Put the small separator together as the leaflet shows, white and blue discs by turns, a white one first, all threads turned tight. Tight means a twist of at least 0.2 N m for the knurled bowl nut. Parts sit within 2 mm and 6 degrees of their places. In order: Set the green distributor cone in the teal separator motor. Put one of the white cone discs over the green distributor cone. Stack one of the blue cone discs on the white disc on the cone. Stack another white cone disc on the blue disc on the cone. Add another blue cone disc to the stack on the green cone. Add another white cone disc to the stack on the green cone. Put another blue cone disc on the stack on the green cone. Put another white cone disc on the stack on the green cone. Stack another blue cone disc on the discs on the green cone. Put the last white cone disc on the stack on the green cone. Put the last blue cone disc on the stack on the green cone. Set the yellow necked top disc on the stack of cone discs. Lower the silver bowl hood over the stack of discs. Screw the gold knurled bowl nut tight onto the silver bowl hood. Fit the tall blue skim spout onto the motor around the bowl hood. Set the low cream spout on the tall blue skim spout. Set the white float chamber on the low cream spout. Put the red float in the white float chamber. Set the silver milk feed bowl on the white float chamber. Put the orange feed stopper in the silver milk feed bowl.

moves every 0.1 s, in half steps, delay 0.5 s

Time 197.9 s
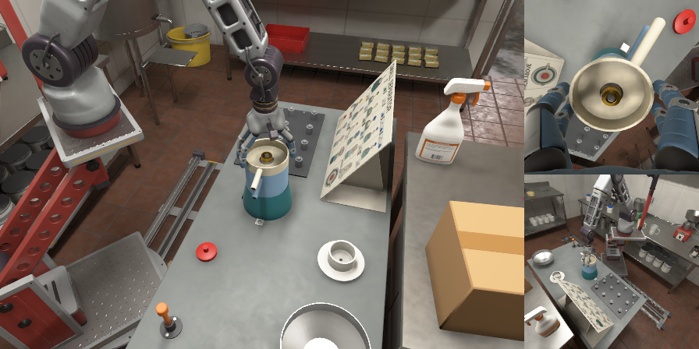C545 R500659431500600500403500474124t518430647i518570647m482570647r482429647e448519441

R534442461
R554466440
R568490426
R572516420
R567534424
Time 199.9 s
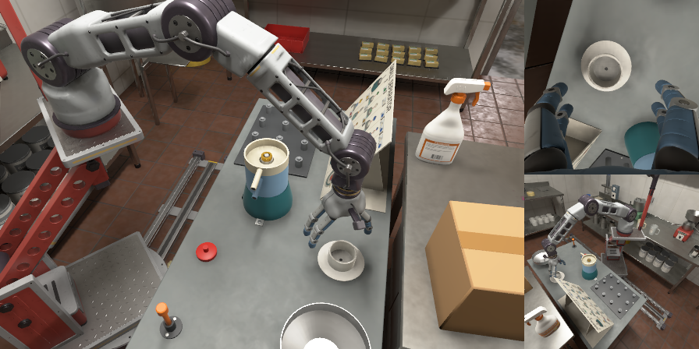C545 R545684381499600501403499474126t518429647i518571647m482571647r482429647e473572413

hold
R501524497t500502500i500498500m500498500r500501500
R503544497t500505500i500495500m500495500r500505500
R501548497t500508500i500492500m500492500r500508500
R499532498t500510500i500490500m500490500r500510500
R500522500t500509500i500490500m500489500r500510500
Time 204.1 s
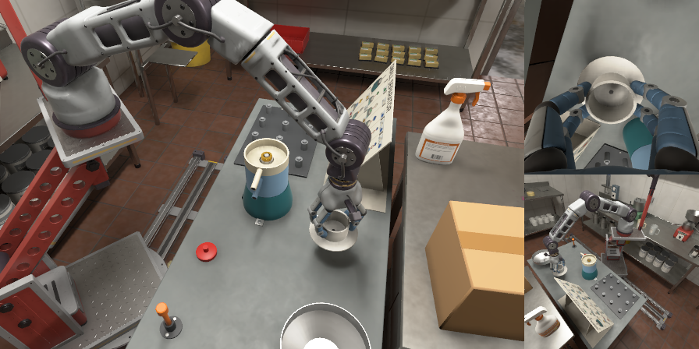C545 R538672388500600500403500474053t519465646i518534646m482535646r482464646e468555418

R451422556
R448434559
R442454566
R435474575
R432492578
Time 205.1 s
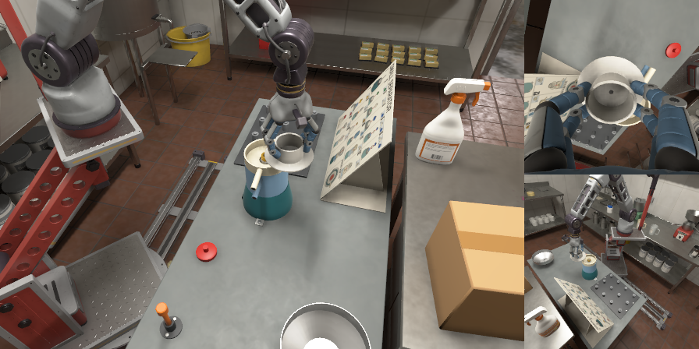C545 R510640420500600500403500474053t519465646i518534646m482535646r482464646e442515438

R497514503
hold
hold
hold
R500508500
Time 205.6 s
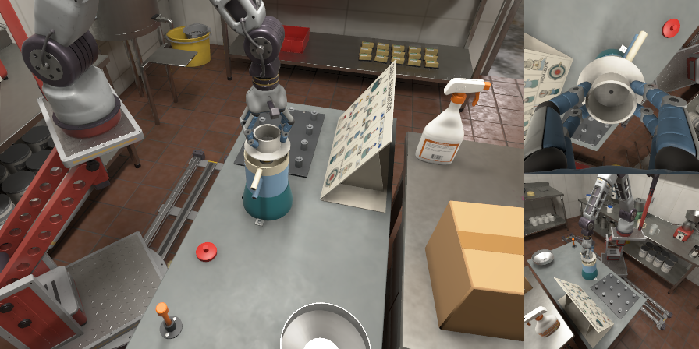C545 R500646431500600500403500474053t519465646i518534646m482535646r482464646e439512443

R497514499
R497516499
R498514501
R500516500
R500516500
hold
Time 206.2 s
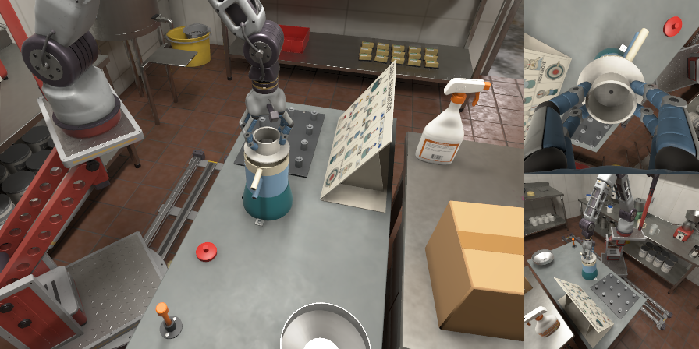C545 R500648431500600500403500474053t519465646i518534646m482535646r482464646e441513443

hold
R500502500
hold
Rt500513497i500481496m500480496r500520496
Rt500504499i500493499m500493499r500507499
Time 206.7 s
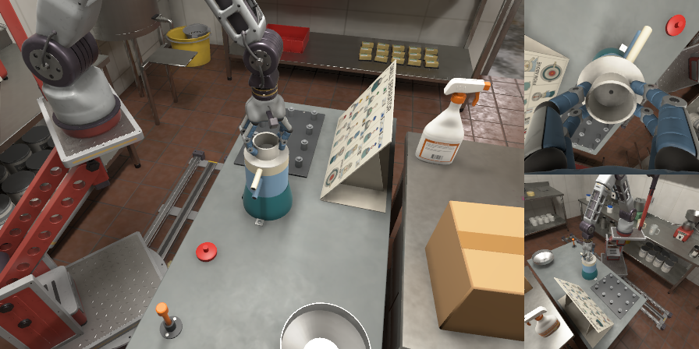C545 R500651431500600500403500474053t519465646i518534646m482535646r482464646e443515442

R500500500t500499500i500501500m500501500r500500501
R500498500r500499500
R500496500m500501500
Rt500499500i500501500
R500496500t500497500i500502500m500502500r500498500
R500492500t500493500i500507500m500507500r500494500
R500486500r500494500
R500482500t500497500m500504500r500497500
R500474500i500502500
R499454498r500501500
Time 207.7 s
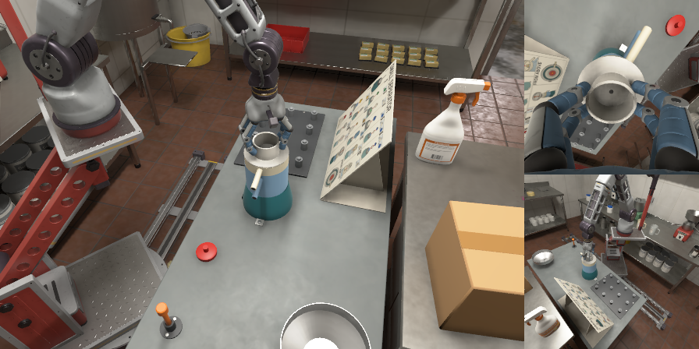C545 R499651431500600500403500474059t519462646i518537646m482537647r482461646e442515442

R493436492
R478438476
R461452460
R441476443
R431498433
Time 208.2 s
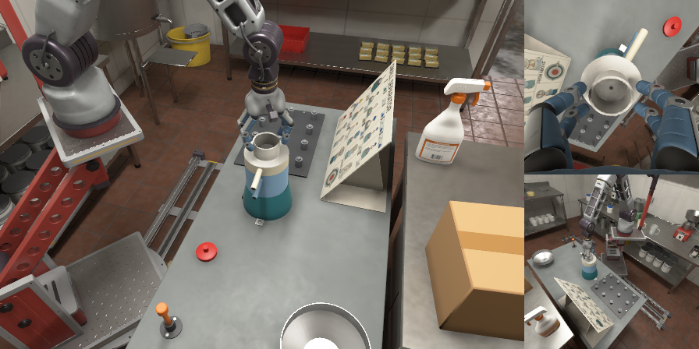C545 R499644431500600500403500474070t519457646i518543646m482543647r482456646e438511443

R431526433
R435548437
R442568445
R446580450
R452588454
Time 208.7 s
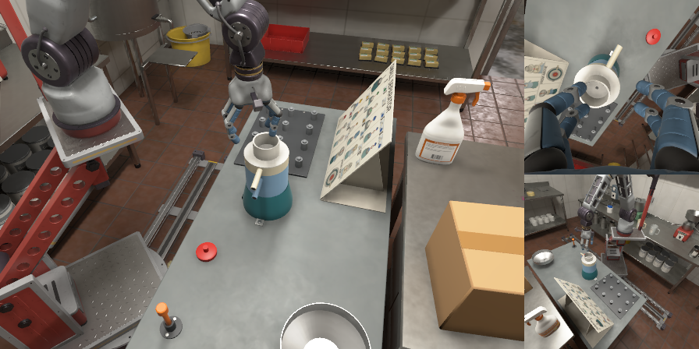C545 R488634419500600500403500474070t519457646i518543646m482543647r482457646e425504440

R455590457
R459592460
R460594464
R462596463
R463594465
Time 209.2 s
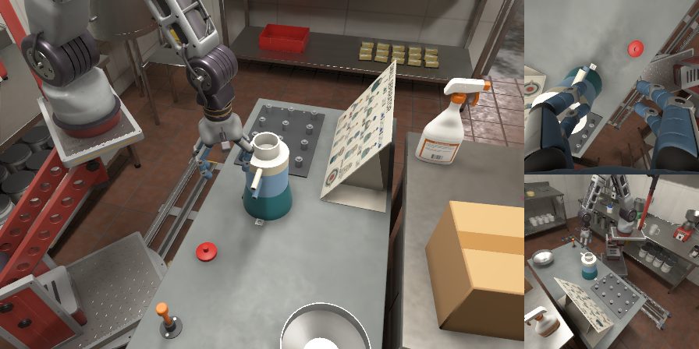C545 R473652405500600501403500474070t519457646i518543646m482543647r482457646e429509428

R466588468
R469576471
R479554478
R487532488
R494514496
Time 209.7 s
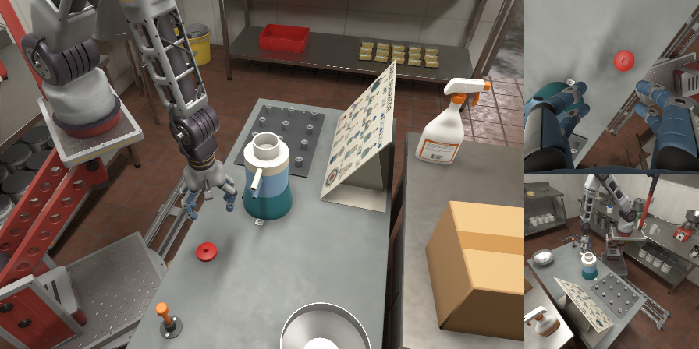C545 R463677395500600500403500474070t519457646i518543646m482543647r482457646e440525410

hold
hold
hold
R500524500t500504500i500496500m500497500r500504500
R501546497t500505500i500495500m500495500r500505500
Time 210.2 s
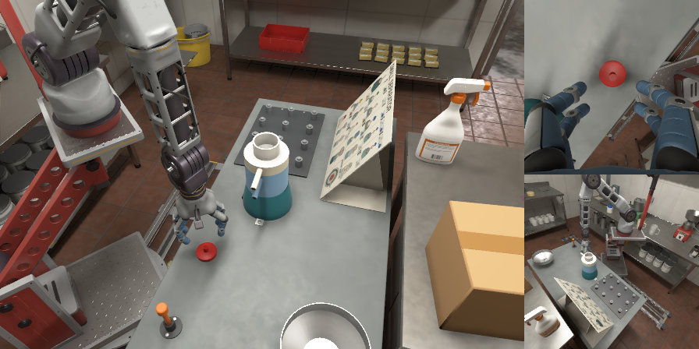C545 R458690390500600500403500474070t519457646i518543646m482543647r482457646e444535401

R501550497t500505500i500495500m500495500r500505500
R499538498t500505500i500495500m500495500r500505500
R500528500t500505500i500495500m500495500r500505500
R500518500t500507499i500490499m500490499r500510499
Rt500501500i500499500m500499500r500501500
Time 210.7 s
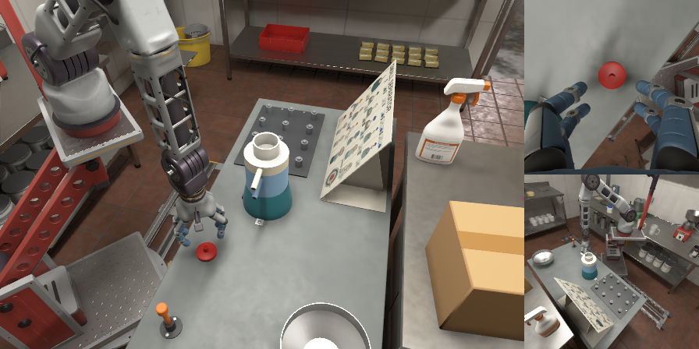C545 R458695390499600500403500474065t519460646i518541646m482541647r482459646e447539399

Rt500503500i500495500m500495500r500505500
Rt500498501i500502501m500502501r500498501
Rm500501500
Rt500509500i500491500
Rt500514501i500492502
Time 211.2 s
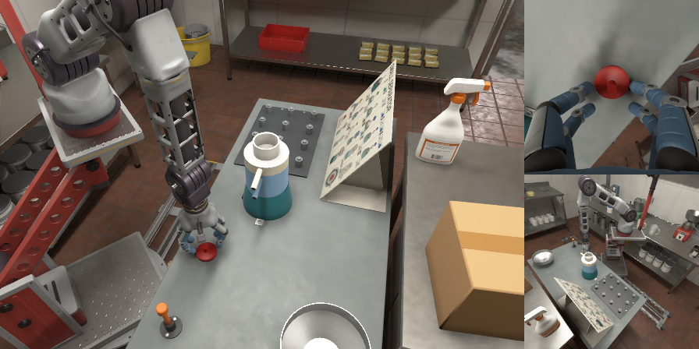C545 R458701390500600500403500474048t519468646i518532646m482532646r482468646e449545396

Rt500514501i500492501
Rt500514500i500492501
Ri500490499
Ri500490499
Ri500491498
Ri500494499
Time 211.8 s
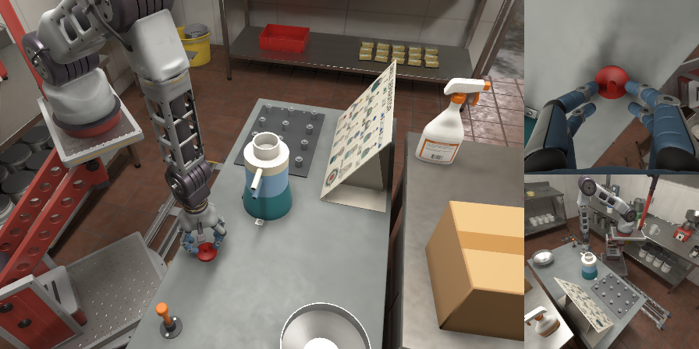C545 R458701390500600500403500474031t519479648i518526648m482534647r482467647e449545396

Rt499501499i500492498
Rt499502499i500490498
Rt498504498i500489497
Rt499506498i500489497
Rt500508497i500489496
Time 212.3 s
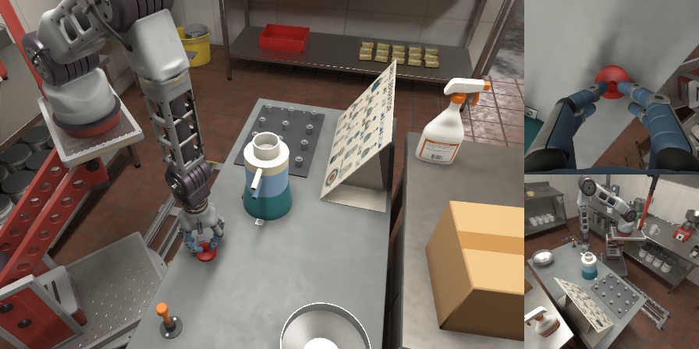C545 R458701390500600500403500474011t519488647i518515647m482534647r482467647e449545396

Rt501510496i500489495
R500494500
R501486502
R503468503
R507450508
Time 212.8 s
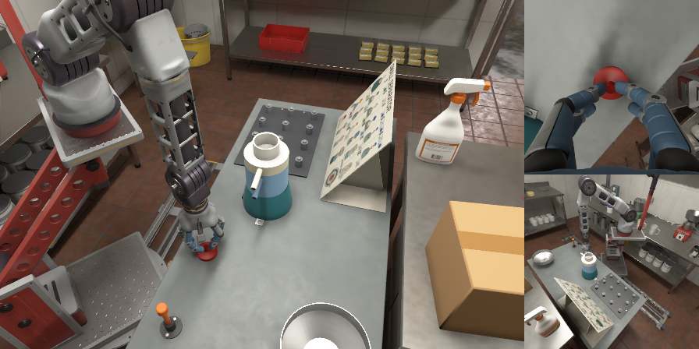C545 R458701390500600500403500474009t517487647i518512647m482534647r482467647e449545396

R519430521500498500500
R530416533500496500500
R538408543500494500500
R540406547500494500500
R544404547500494500500
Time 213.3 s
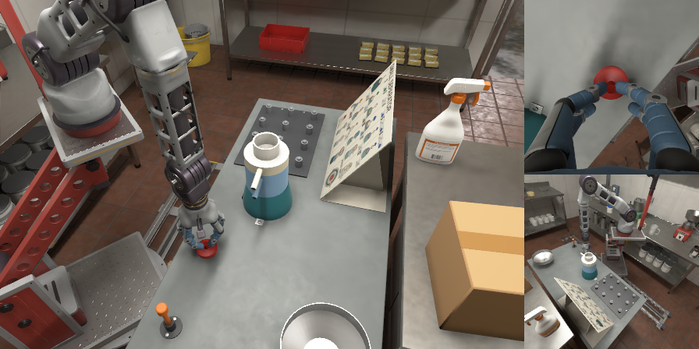C545 R458695390500600500403500474009t518488647i518512647m482534647r482467647e447539399

R544404547502494499500
R545406549503494501500
R545406549501494502500
R545406549500494500500
R545408549502494499500
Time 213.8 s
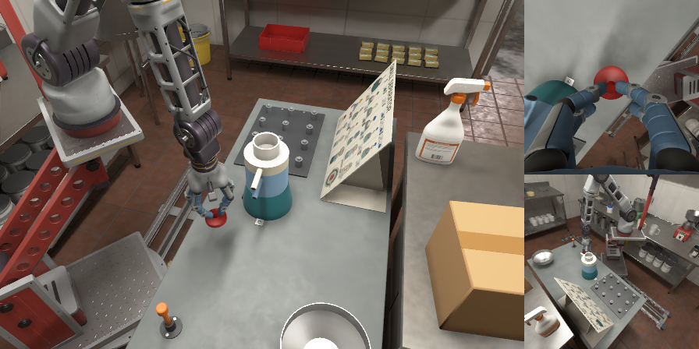C545 R468671401500600499405500470009t518488647i518512647m482534647r482467647e440520418

R549416554502494499500
R556426560500492500500
R561446568500492500500
R564468571501490502500
R557496564502492499500
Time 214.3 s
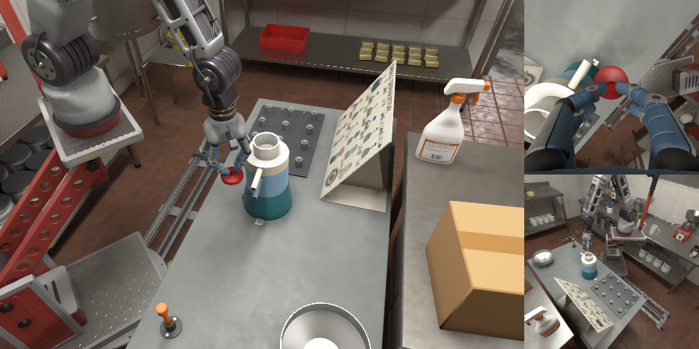C545 R479646414500600500406500465009t518488647i518512647m482534647r482467647e428507435

R545516549502494499500
R526522528
R511520513
R501512504
R500506500
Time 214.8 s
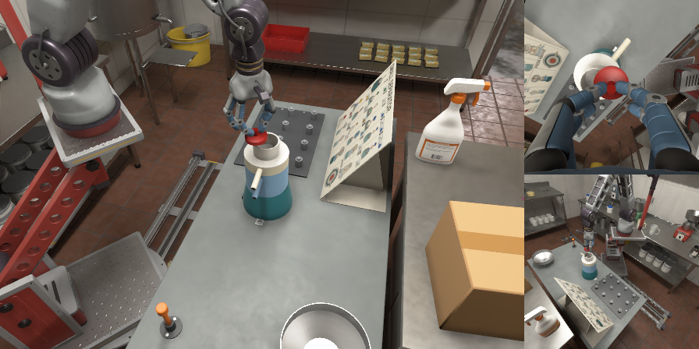C545 R495634431500600500409500458009t518488647i518512647m482534647r482467647e429506445

hold
hold
R500512500
R499526498
R499536498
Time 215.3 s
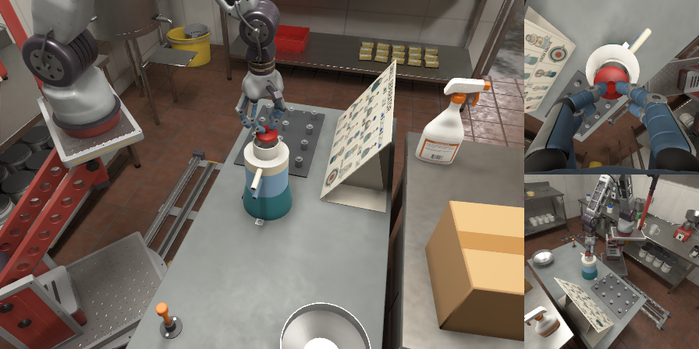C545 R498638435500600500410500457009t518488647i518512647m482534647r482467647e433508446

R500536500
R498532501
R498524501
R500514500
R500510500
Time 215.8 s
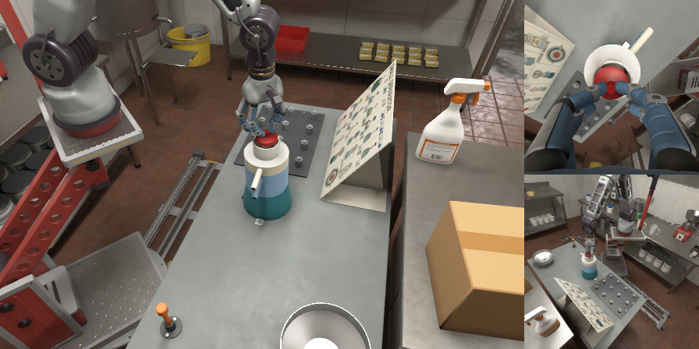C545 R498642435500600500410500457009t518488647i518512647m482534647r482467647e436510445

hold
R500502500
hold
hold
Rt501497500i500502500
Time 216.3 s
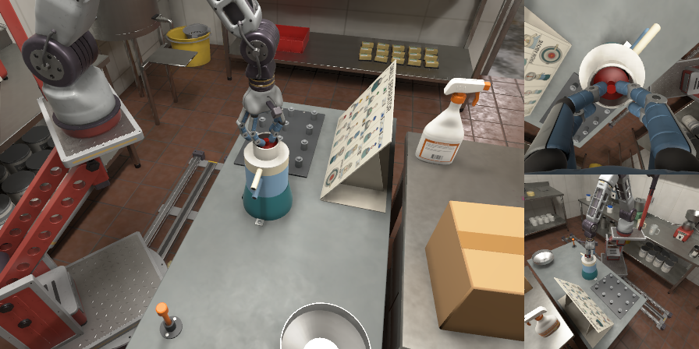C545 R498648435500600500410500457009t518488647i518512647m482534647r482467647e440512445

Rt501495500i500504500
Rt501493500i500505500
Rt500496500i500503500
Rt500501500i500500499
Rt499504500i500498500
Ri500498500
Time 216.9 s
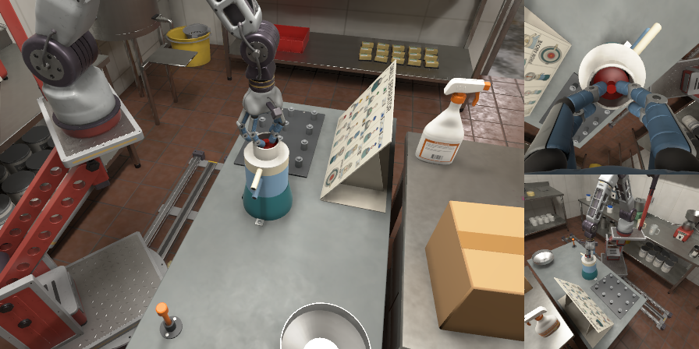C545 R498649435500600500410500457013t519485647i518514647m482534647r482467647e440512445

hold
hold
hold
R500494500
R500488500
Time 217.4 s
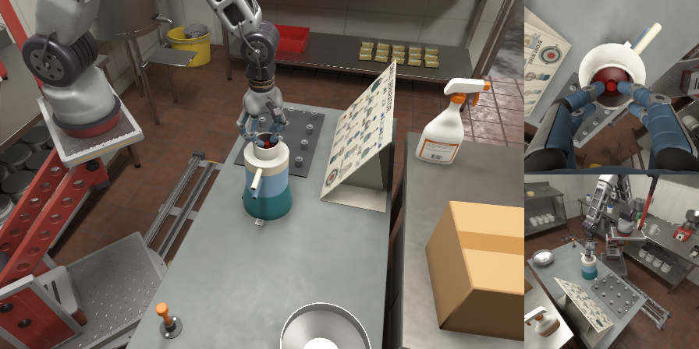C545 R498648435500600500410500457014t518485647i518515647m482534647r482467647e440512445

R500480500
R500474500500498500500
R502456495
R503442486498496501500
R511444463499488503500
R520460441497478503500
R526484417498470505500
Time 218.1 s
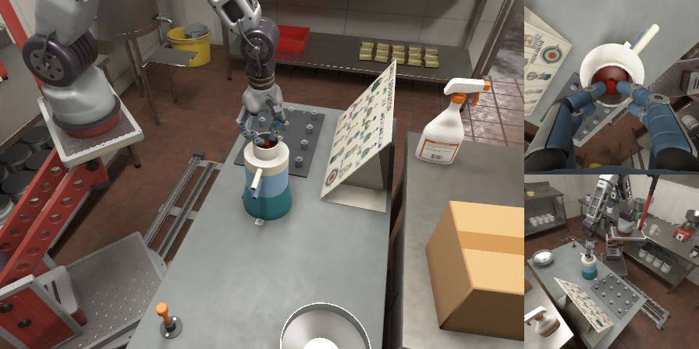C545 R498645435500600500410500457014t518485647i518515647m482534647r482467647e437511445

R529504405496466506500
R532524400496464506500
R531536404495464504500
R530546407495466504500
R528552407494468502500
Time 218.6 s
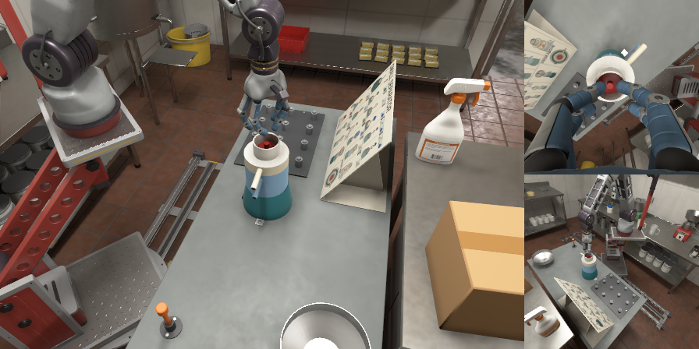C545 R501633426499600499416498446014t518485647i518515647m482534647r482467647e434509441

R528552407494468502500
R528552407493466503500
R529552409493466503500
R529554409494466502500
R528554407494468500500
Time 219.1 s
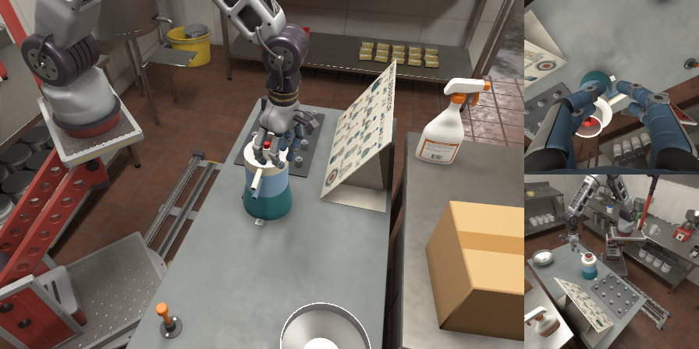C545 R509641400495600495437493423014t518485647i518515647m482534647r482467647e445520428

R526552408492466501500
R527550410492466501500
R529552409494466500500
R529554409494468500500
R526554413493470498500
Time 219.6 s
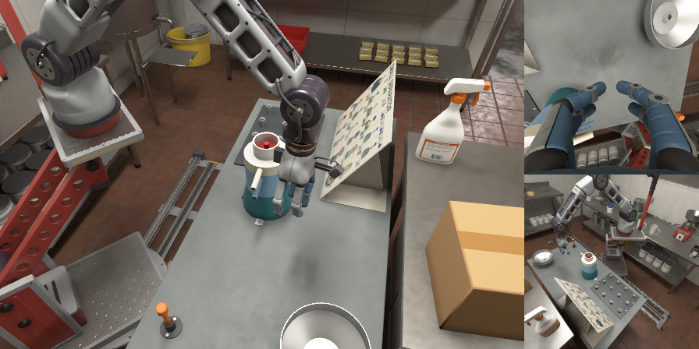C545 R516655376495599489463488408014t518485647i518515647m482534647r482467647e455536415

R523556427493474498500
R516554442496478500500
R510544466497486499500
R504530483497494499500
R502514495
